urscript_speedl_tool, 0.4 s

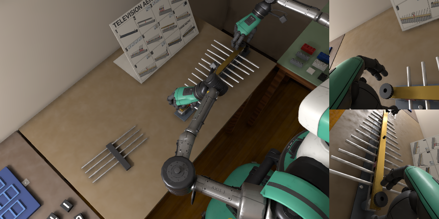R 357 945 872, 0 100 -1, -85 -1 -53, 60, tips 15 9 124, 23 84 126, 6 84 125, -10 40 66, -21 39 60. L 74 945 549, 0 100 0, 97 0 -24, 60, tips 15 -9 124, 24 -84 125, 6 -84 125, -10 -41 66, -22 -39 60. Base. Camera 1835, 0 87 48, 100 0 0

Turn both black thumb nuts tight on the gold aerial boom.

speedl(in_tool([0.011, 0.061, 0.001, 0.00, 0.00, 0.00]), a=5) # right
rq_move(96) # right
set_thumb([0.000, 0.000, 0.000]) # right
set_index([0.000, 0.000, 0.000]) # right
set_middle([0.000, 0.000, 0.000]) # right
set_ring([0.000, 0.000, 0.000]) # right
set_little([0.000, 0.000, 0.000]) # right
speedl(in_tool([-0.012, -0.060, 0.001, 0.00, 0.00, 0.00]), a=5) # left
rq_move(97) # left
set_thumb([0.000, 0.000, 0.000]) # left
set_index([0.000, 0.000, 0.000]) # left
set_middle([0.000, 0.000, 0.000]) # left
set_ring([0.000, 0.000, 0.000]) # left
set_little([0.000, 0.000, 0.000]) # left
set_base([0.000, 0.000, 0.000])
